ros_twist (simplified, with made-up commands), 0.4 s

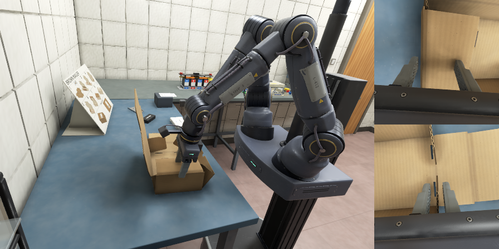R 461 -106 71, 50 1 -87, 2 -100 0, 19. L 501 124 94, 12 -15 -98, 1 -99 15, 60. Base. Camera 637 675 516, -23 -88 -42, -97 20 10

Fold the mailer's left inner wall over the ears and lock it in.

right_twist: {linear: {x: 0.004, y: 0.000, z: -0.004}, angular: {x: -0.01, y: 0.09, z: 0.00}}
right_gripper: {position: 0.000}
left_twist: {linear: {x: 0.001, y: 0.000, z: 0.000}, angular: {x: 0.00, y: 0.00, z: 0.00}}
left_gripper: {position: 0.059}
cmd_vel: {linear: {x: 0.000, y: 0.000}, angular: {z: 0.000}}
